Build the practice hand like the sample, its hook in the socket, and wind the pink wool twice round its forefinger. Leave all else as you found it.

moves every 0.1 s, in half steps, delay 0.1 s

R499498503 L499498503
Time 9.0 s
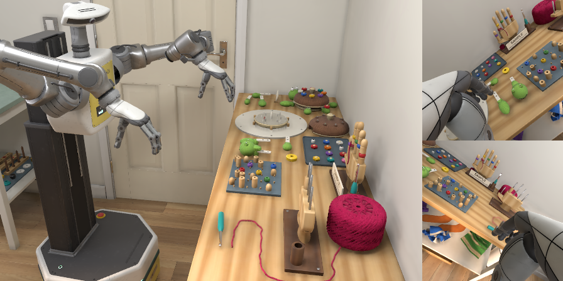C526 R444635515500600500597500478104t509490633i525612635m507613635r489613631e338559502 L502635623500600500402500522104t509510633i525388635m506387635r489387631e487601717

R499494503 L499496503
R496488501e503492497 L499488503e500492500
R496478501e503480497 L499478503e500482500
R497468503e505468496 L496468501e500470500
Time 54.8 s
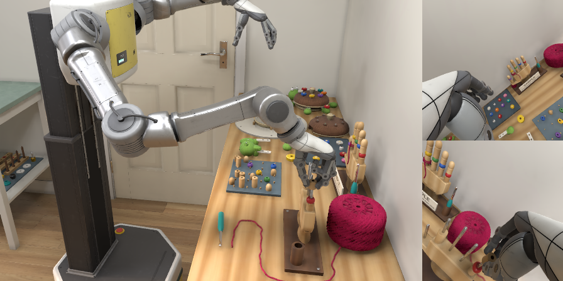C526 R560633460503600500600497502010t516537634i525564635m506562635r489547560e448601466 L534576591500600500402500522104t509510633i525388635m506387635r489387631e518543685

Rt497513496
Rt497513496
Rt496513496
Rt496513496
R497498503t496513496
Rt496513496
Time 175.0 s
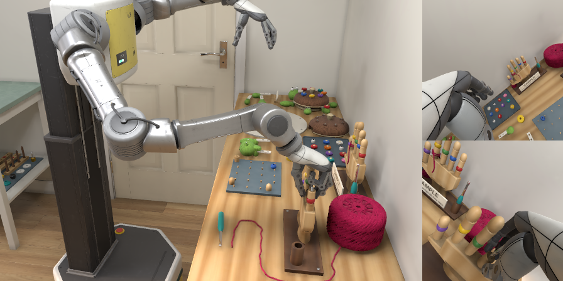C526 R561645468502600500600498502018t516533634i526569635m507565635r488547560e447603467 L534576591500600500402500522104t509510633i525388635m506387635r489387631e518543685

R499466503m500503500r500498505
R499436503i499499500r500499506
R496408501r501499506
R489392504r501499505
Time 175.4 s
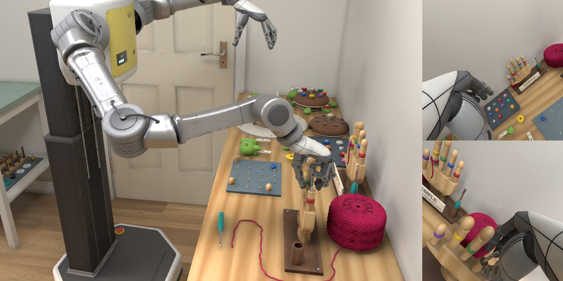C526 R561637468502600499600498502021t516532634i526570635m507569635r489545566e447601466 L534576591500600500402500522104t509510633i525388635m506387635r489387631e518543685

R468390511r500498504
R451408524498498501500r500499503e480462471
R453452555
R467496584501496502500
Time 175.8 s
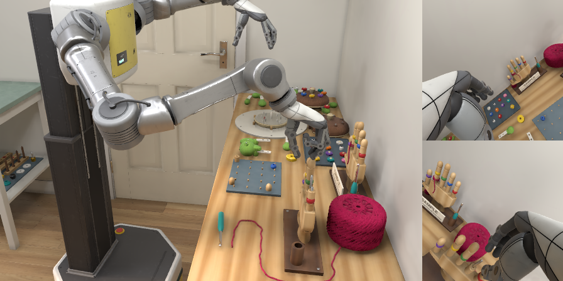C526 R555617471503600498600497502021t516532634i525569635m507569635r489543571e445592460 L533576591500600500402500522104t509510633i525388635m506387635r489387631e518543685

R486534600
R499552606
R504556606501498502500
R502556603501496502500
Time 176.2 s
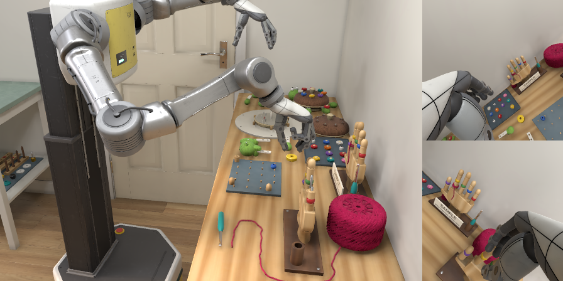C526 R552624492502600499600498504021t516532634i525569635m507569635r489543571e445598463 L534577591500600500402500522104t509510633i525388635m506387635r489387631e518543685

R500556601
R500554601500498500500
R502554603500498500500
R504556602500498500500
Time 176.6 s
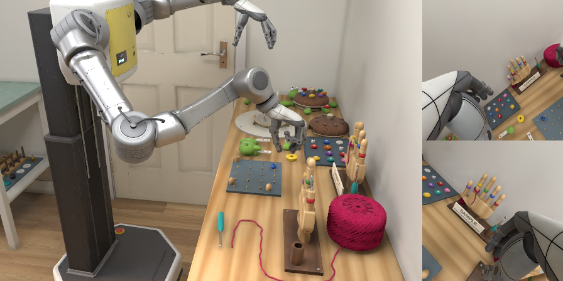C526 R553636513501600499600499506021t516532634i525569635m507569635r489543571e450608472 L533576591500600500402500522104t509510633i525388635m506387635r489387631e518543684

R504556602500498500500
R501556601500498500500
R501554601500496500500
R501556601
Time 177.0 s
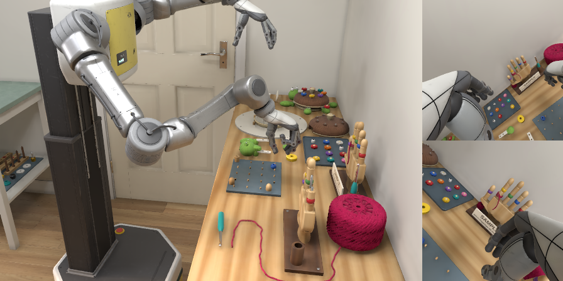C526 R554648534501600499600499507021t516532634i525569635m507569635r489543571e454617485 L534576591500600500402500522104t509510633i525388635m506387635r489387631e518543684

R501556601e522528565
R501556599500498500500
R502556596
R501558590502498499500
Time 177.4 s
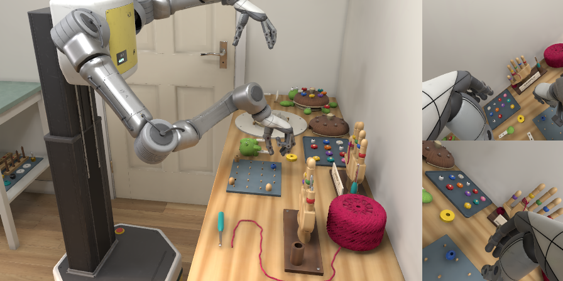C526 R554661555500600499600500509021t516532634i525569635m507569635r489543571e459624498 L534576591500600500402500522104t509510633i525388635m506387635r489387631e518543685

R499556563502498499500
R499548535
R496528512
hold
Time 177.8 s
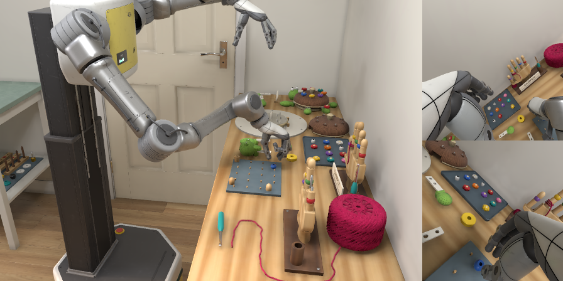C526 R555672567500600499599500510021t516532634i525569635m507569635r489543571e460629510 L534576591500600500402500522104t509510633i525388635m506387635r489387631e518543685

hold
R499496498500500500500
R499502498
R499514498
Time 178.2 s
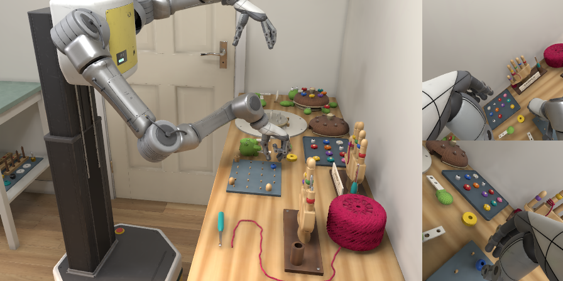C526 R555672567500600499599500510021t516532634i525569635m507569635r489543571e459629510 L534576591500600500402500522104t509510633i525388635m506387635r489387631e518543685

R499526498
R497530499
R497526499
R498516501
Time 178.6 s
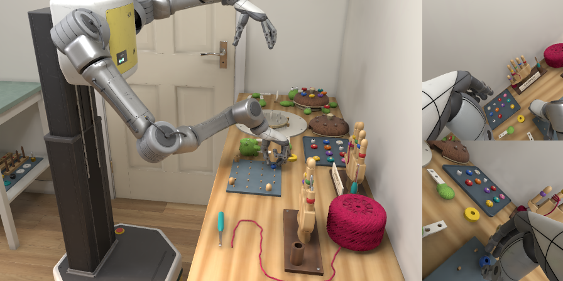C526 R555678567500600499599500510021t516532634i525569635m507569635r489543571e458630511 L534576591500600500402500522104t509510633i525388635m506387635r489387631e518543685

Rt500502500i500499500m500498500
R497502499t501504500i500496500m500495500
R497502499t501504500
Rt501504500i500496500m500495500
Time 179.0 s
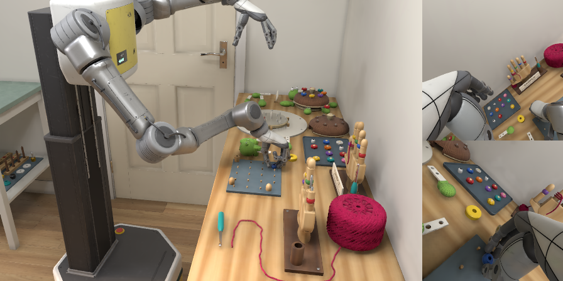C526 R555680567500600499599500510016t516534634i526567635m507566635r489543571e458631512 L534576591500600500402500522104t509510633i525388635m506387635r489387631e518543685

Rt500502500i500500499m500499500
Rt501507498i499498499m500498498r500500498
Rt501513496i499495498m500495497r500500497
Rt501514495i499494498r500500497
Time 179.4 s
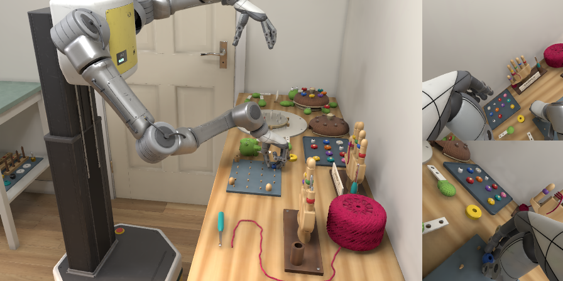C526 R555680567500600499599500510014t516536634i525567635m507565635r489544570e458631512 L534576591500600500402500522104t509510633i525388635m506387635r489387631e518543685

Rt501513496i499493498m500494498r500500497
R497498499t501512496r500500497
R497498497t500511496i499492498r500500497
Rt500511496r500500497
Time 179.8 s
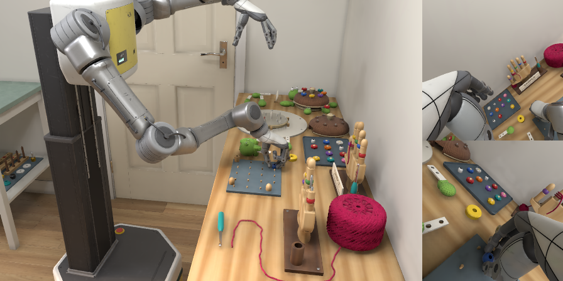C526 R555680567500600499599500510012t516537634i526567635m507564635r489544566e458631512 L534576591500600500402500522104t509510633i525388635m506387635r489387631e518543685

Rt500512496r500501497
Rt501512496i498493498r500501497
Rt501512497
R498490501t501512497r500501498
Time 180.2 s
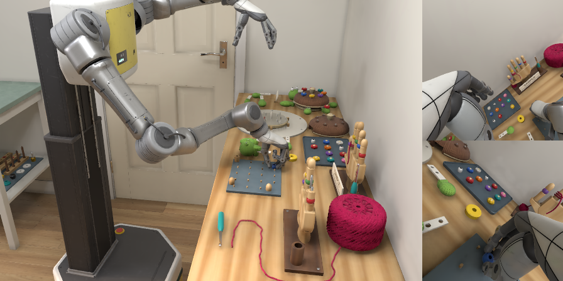C526 R555680566500600499599500510012t516537633i526566635m507564635r489545562e458631512 L534576591500600500402500522104t509510633i525388635m506387635r489387631e518543685

R498476501t501512497
R497450497t501512496r500501499e516484485
R496426491t501512496r500501499e521476477
R496416467t501512496e513472462
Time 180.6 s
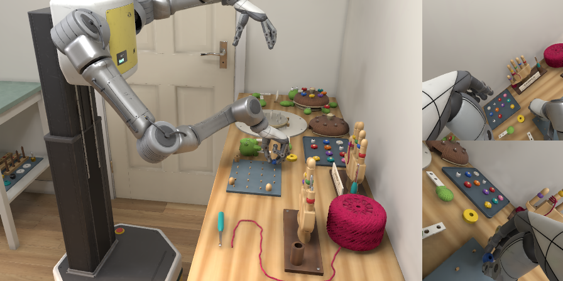C526 R554673566500600499599500510012t516537634i526566635m507564635r489546561e459630510 L534577591500600500402500522104t509510633i525388635m506387635r489387631e518543685

R494422436500502500500t500512496e503470447
R492434410t500512496
R493442402500502500500t500512496
R492446400500502500500t500512496
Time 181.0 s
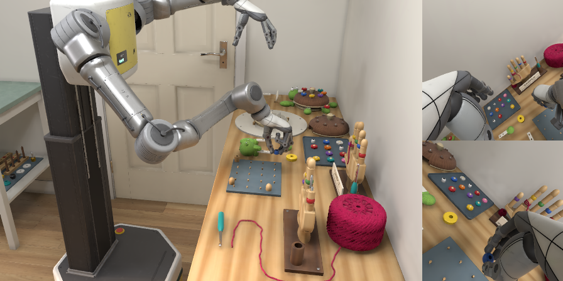C526 R554658552501600499600499509012t516537634i526566635m507564635r489546560e459624499 L534576591500600500402500522104t509510633i525388635m506387635r489387631e518543685

R490448399500502500500t500512496
R490448399500502500500t500512496
R492448400500502500500t500512496
R492448400500502500500t500512496
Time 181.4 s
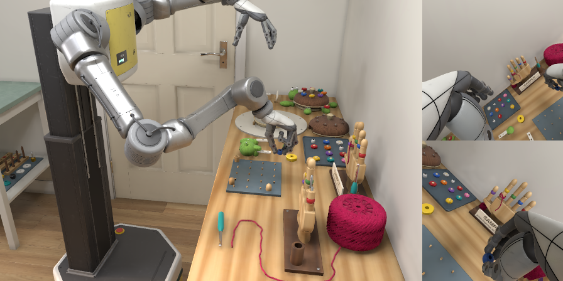C526 R552647531501600500600499508012t516537634i526566635m507564635r489546560e454619485 L534576591500600500402500522104t509510633i525388635m506387635r489387631e518543685

R490448400500504500500t500512496e479456442
R490448400t500512496
R492446400t500512496
R492446400499502498500t500512497
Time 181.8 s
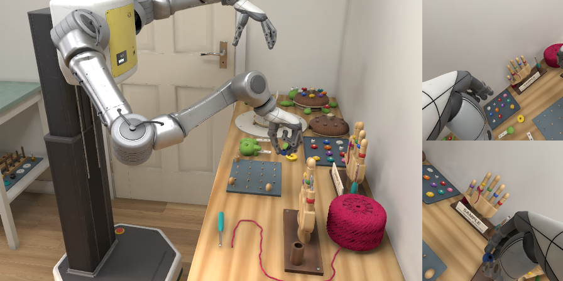C526 R551636510501600500600499506012t516537634i526566635m507564635r489546560e448610473 L534576591500600500402500522104t509510633i525388635m506387635r489387631e518543685

R492446400499504498500t500512497
R490448400t500512496
R490448400t500512496
R499452401500502500500t500512496
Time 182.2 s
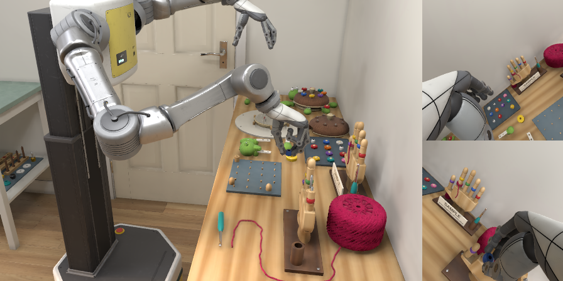C526 R550626488502600500600498504012t516537634i526566635m507564635r489546560e443601463 L534576591500600500402500522104t509510633i525388635m506387635r489387631e518543685

R511458403499504498500t500512496
R534482424t500512496
R557514454498504501500t500512496
R555532480t500512496
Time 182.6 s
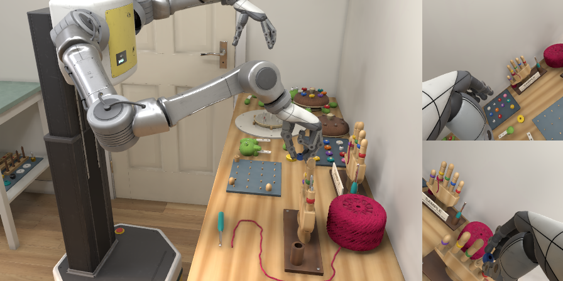C526 R555620470503600500600497503012t516537634i526566635m507564635r489546560e442593459 L533576591500600500402500522104t509510633i525388635m506387635r489387631e518543685

R533538497t500512496
R512526502499500496500t500512496
R499510503t500512496
Rt500512496
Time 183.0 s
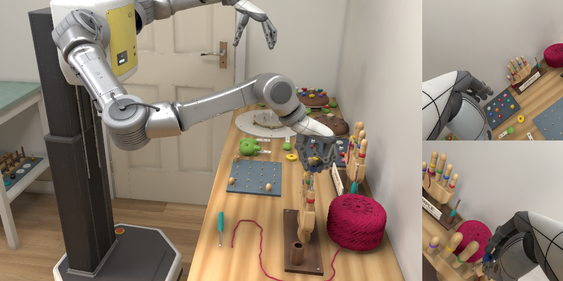C526 R562627468503600500600497502012t516537634i526566635m507564635r489546560e448594463 L534577591500600500402500522104t509510633i525388635m506387635r489387631e518543685

Rt500512496
Rt500512496
Rt500512496
R500498504t500512496
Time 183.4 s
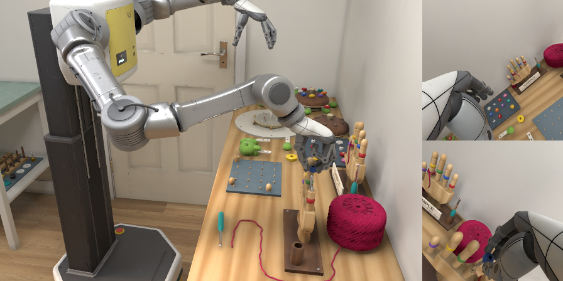C526 R561627468503600499600497502012t516537634i526566635m507564635r489546560e448595463 L534576591500600500402500522104t509510633i525388635m506387635r489387631e518543685

R499498507t500512497
Rt500512497
Rt500512496
Rt500512496
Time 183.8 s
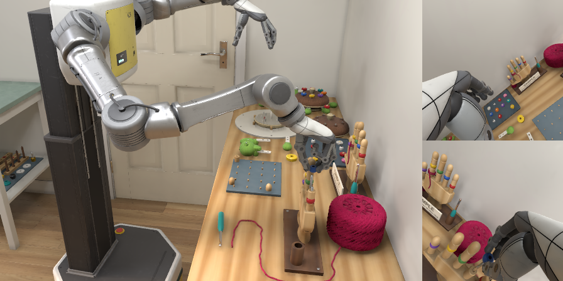C526 R562627468503600499600497502012t516537634i526566635m507564635r489546560e448595463 L533576591500600500402500522104t509510633i525388635m506387635r489387631e518543685

Rt500512496
Rt500512496
R497500499504500500500t500512496
R496502500t500512496
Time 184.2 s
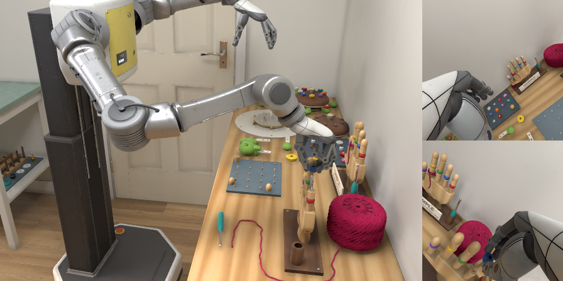C526 R562627468503600500600497502012t516537634i526566635m507564635r489546560e448595463 L534576591500600500402500522104t509510633i525388635m506387635r489387631e518543685

R496504500t500512496
R498504501502500499500t499512496
R498506501t499512496
R499506503t499512496
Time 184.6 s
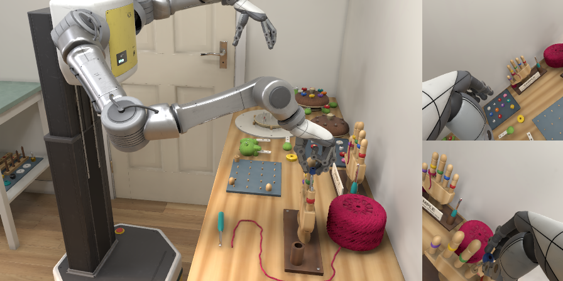C526 R561628468503600502600497502012t516537634i526566635m507564635r489546560e448595463 L533576591500600500402500522104t509510633i525388635m506387635r489387631e518543685

R499504503t499512496
R497502503t499512496
R497500503t499512496
Rt499512496m499495498
